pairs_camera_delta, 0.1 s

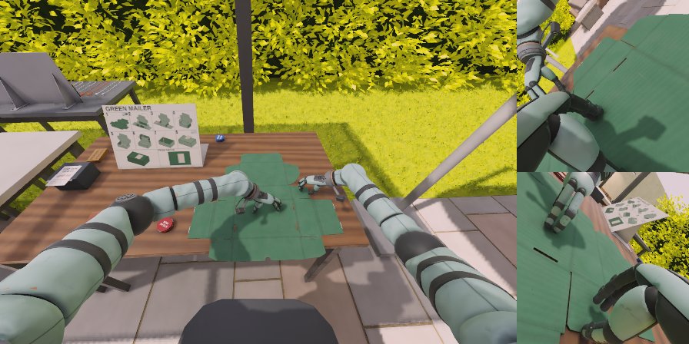R 205 82 754, -21 60 77, -88 -45 11, 25, tips 11 18 105, 18 55 105, 3 56 105. L 33 154 695, 3 68 73, -99 12 -6, 81, tips 12 11 103, 18 -88 105, 3 -89 104. Base. Head 0 42. Camera 621, 0 -69 -72

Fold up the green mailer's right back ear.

R: position x=-3 y=+1 z=+2 rotation rx=-0.1 ry=-0.2 rz=+0.2 grip=-14 thumb thumb_x=+2 thumb_y=+5 thumb_z=-1 index index_x=+0 index_y=+0 index_z=+0 middle middle_x=+0 middle_y=-1 middle_z=-1 | L: position x=-2 y=+8 z=+8 rotation rx=-0.6 ry=-0.7 rz=+0.7 thumb thumb_x=+1 thumb_y=-1 thumb_z=+1 index index_x=+0 index_y=-2 index_z=+0 middle middle_x=+0 middle_y=-1 middle_z=+1 | base forward=+0 left=+0 turn_left=+0.0 | head pan=-0.1 tilt=+0.0
